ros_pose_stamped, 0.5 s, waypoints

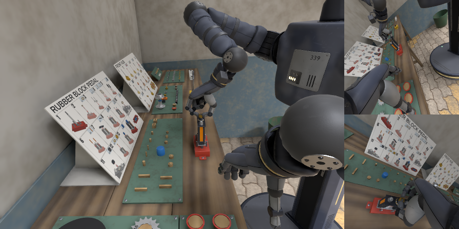R 439 -99 130, 0 0 -100, 76 -65 0, 4, tips 19 34 106, 19 60 107, 7 45 63, -10 43 56, -22 42 51. L 496 265 141, 1 0 -100, 11 99 0, 96, tips 15 12 123, 21 -106 124, 4 -106 125, -13 -107 122, -28 -104 102. Base. Camera 708 494 447, -24 -87 -42, -95 30 -7
right_pose: {position: {x: 0.4394, y: -0.0989, z: 0.1300}, orientation: {x: -0.908, y: -0.419, z: 0.001, w: 0.002}}
right_gripper: {position: 0.0038}
right_thumb: {thumb_x: 0.0188, thumb_y: 0.0337, thumb_z: 0.1062}
right_index: {index_x: 0.0186, index_y: 0.0597, index_z: 0.1070}
right_middle: {middle_x: 0.0066, middle_y: 0.0452, middle_z: 0.0626}
right_ring: {ring_x: -0.0104, ring_y: 0.0426, ring_z: 0.0558}
right_little: {little_x: -0.0219, little_y: 0.0415, little_z: 0.0511}
left_pose: {position: {x: 0.4960, y: 0.2648, z: 0.1407}, orientation: {x: 0.054, y: 0.999, z: 0.000, w: 0.005}}
left_gripper: {position: 0.0960}
left_thumb: {thumb_x: 0.0150, thumb_y: 0.0120, thumb_z: 0.1231}
left_index: {index_x: 0.0211, index_y: -0.1057, index_z: 0.1242}
left_middle: {middle_x: 0.0040, middle_y: -0.1062, middle_z: 0.1253}
left_ring: {ring_x: -0.0126, ring_y: -0.1069, ring_z: 0.1215}
left_little: {little_x: -0.0282, little_y: -0.1044, little_z: 0.1022}
base: {forward: 0.0000, left: 0.0000, turn_left: 0.000}

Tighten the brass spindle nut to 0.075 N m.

right_pose: {position: {x: 0.4413, y: -0.0991, z: 0.1294}, orientation: {x: -0.584, y: -0.812, z: 0.003, w: 0.000}}
right_gripper: {position: 0.0069}
right_thumb: {thumb_x: 0.0180, thumb_y: 0.0314, thumb_z: 0.1057}
right_index: {index_x: 0.0187, index_y: 0.0607, index_z: 0.1069}
right_middle: {middle_x: 0.0066, middle_y: 0.0445, middle_z: 0.0628}
right_ring: {ring_x: -0.0106, ring_y: 0.0427, ring_z: 0.0557}
right_little: {little_x: -0.0212, little_y: 0.0407, little_z: 0.0517}
left_pose: {position: {x: 0.4960, y: 0.2647, z: 0.1406}, orientation: {x: 0.054, y: 0.999, z: 0.001, w: 0.005}}
